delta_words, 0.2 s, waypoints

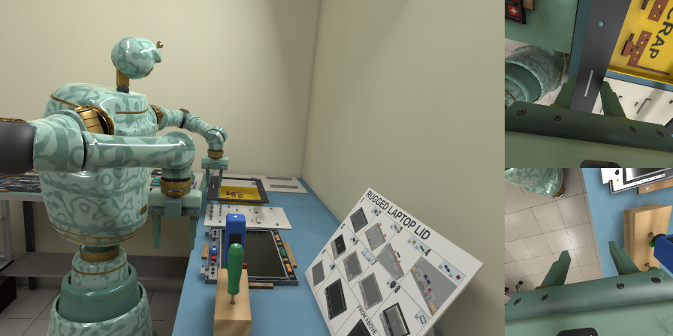R -152 342 717, 1 100 0, 100 -1 7, 66. L -140 395 1427, -1 100 1, 100 1 8, 41. Base. Camera 488, 2 21 98, 100 -7 0

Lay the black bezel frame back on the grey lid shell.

R right 0 tipaway 0 L right 3 up 1 near 54 tipaway 0 close 10 B500500500
